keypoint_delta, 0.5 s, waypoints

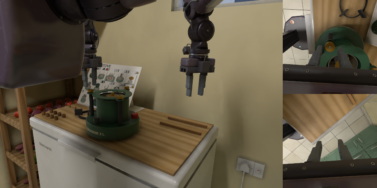R 194 164 663, -1 100 0, 94 1 35, 39. L -230 179 856, -1 100 0, 60 0 80, 37. Base. Camera 407, 0 25 97, 100 -2 0

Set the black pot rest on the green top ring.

R500500501 L484495521452500508552500488 B500500500
